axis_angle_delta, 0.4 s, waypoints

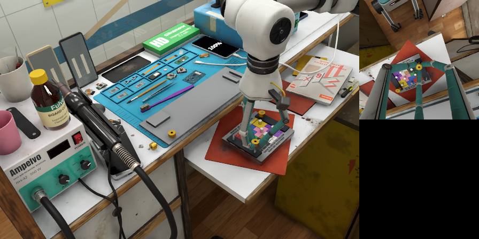R 548 8 769, 0 0 -100, 82 57 0, 13, tips 0 -13 199, 11 6 199, -11 6 199. Base. Camera 235 498 1339, 57 -49 -65, -70 -71 -8

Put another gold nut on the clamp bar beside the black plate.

position: -0.2 0.0 -0.4; rotation: 0.00 0.00 1.00 18.3; gripper: 0.0; thumb: 0.0 0.8 -0.3; index: -1.1 -0.6 -0.4; middle: 1.2 -0.7 -0.5
base: 0.0 0.0 0.0
